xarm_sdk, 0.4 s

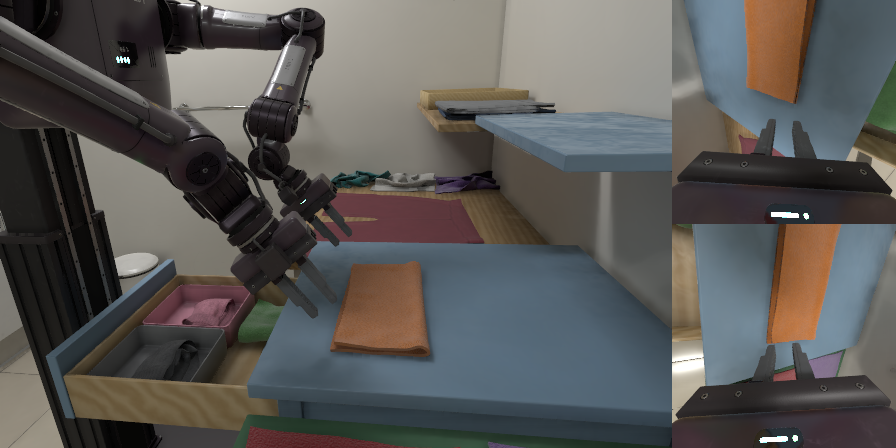R 471 -197 219, 59 8 -80, 78 22 59, 24. L 465 80 213, 62 10 -78, -78 -1 -62, 24. Base. Camera 573 -691 510, -14 93 -33, 99 14 -4
right.set_servo_cartesian([471.0, -196.9, 219.4, 143.7, 4.0, 102.9])
right.set_gripper_position(183)
left.set_servo_cartesian([464.7, 79.9, 212.8, -141.4, 4.3, -85.7])
left.set_gripper_position(184)
base.move(0.0, 0.0, 0.0)

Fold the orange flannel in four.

right.set_servo_cartesian([469.8, -195.9, 222.3, 144.6, 4.6, 104.1])
left.set_servo_cartesian([462.1, 83.6, 215.5, -141.9, 3.6, -86.5])
